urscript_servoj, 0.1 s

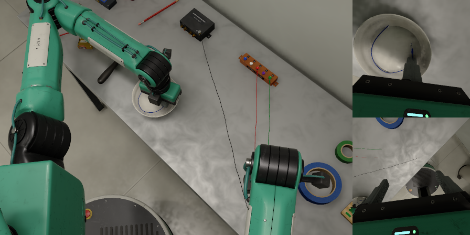R joints 107 6 -87 78 -74 98 -106, 573 79 226, 0 0 -100, 0 -100 0, 110. L joints 118 94 -122 136 85 -88 102, 354 417 24, 1 0 -100, 86 -51 1, 0. Torso joints 549. Camera 455 -78 1062, -6 39 -92, 99 -8 -10
servoj([1.8732, 0.1003, -1.5167, 1.3686, -1.2913, 1.7104, -1.8456]) # right
rq_move(0) # right
servoj([2.0660, 1.6466, -2.1326, 2.3767, 1.4894, -1.5437, 1.7800]) # left
rq_move(255) # left
set_torso([0.549])

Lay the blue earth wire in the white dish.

servoj([2.0657, 1.6466, -2.1327, 2.3763, 1.4902, -1.5435, 1.7796]) # left
rq_move(223) # left
